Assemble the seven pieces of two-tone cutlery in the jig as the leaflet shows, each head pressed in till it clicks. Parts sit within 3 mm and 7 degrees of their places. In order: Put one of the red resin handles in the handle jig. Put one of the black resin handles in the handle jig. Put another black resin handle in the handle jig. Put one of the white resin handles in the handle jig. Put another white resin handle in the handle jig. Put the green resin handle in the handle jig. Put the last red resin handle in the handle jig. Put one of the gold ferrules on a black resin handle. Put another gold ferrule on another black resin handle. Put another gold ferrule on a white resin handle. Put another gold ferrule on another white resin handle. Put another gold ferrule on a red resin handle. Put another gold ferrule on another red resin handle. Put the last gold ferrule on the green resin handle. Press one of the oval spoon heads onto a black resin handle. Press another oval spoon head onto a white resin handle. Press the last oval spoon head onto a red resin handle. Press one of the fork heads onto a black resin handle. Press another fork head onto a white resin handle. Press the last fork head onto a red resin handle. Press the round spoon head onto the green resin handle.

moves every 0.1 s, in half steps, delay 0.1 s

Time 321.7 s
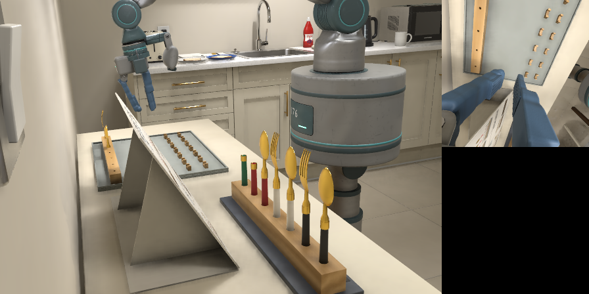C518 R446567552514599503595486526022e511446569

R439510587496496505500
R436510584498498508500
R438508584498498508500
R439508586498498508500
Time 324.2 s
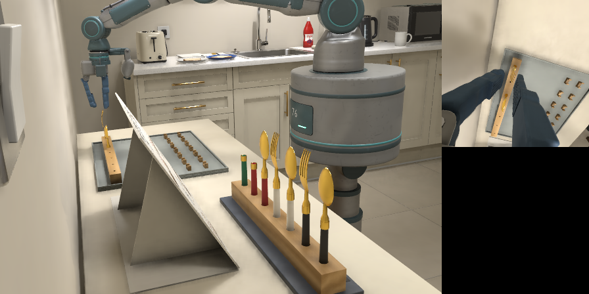C518 R399577615497600499596503529022e492485603

hold
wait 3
R504506499
R502520499
R502538499
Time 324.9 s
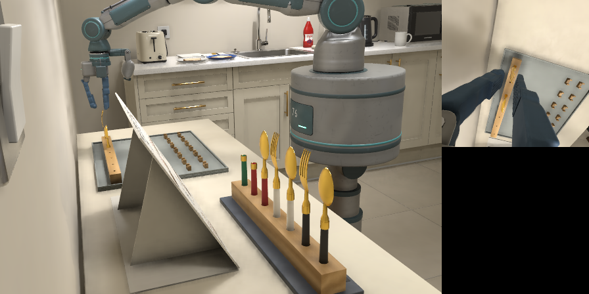C518 R399579615497600499596503529022e492485603

R502550499
R501554496
R499548498
R501536498
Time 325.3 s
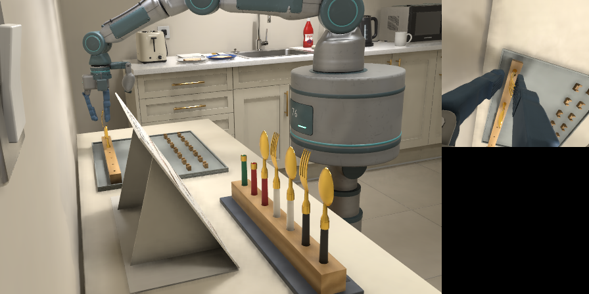C518 R398590614497600499596503529022e490493603

R501522498
R501508498
hold
hold
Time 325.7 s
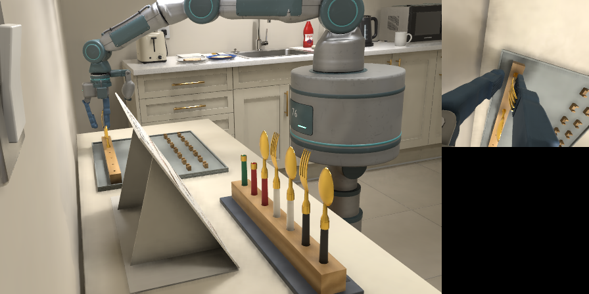C518 R398595614497600499596503529022e489499603

hold
hold
R505496497500500500478
hold
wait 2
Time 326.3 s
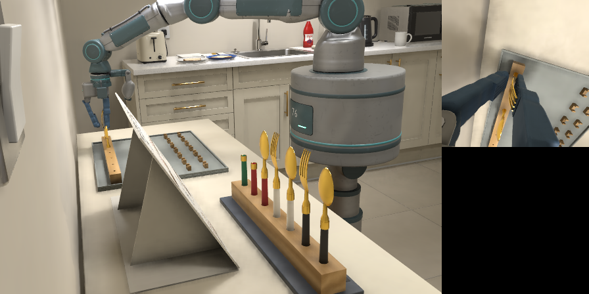C518 R398595614497600499596503529006e489499603

R506494500
R504482499
R504468499
R504460499
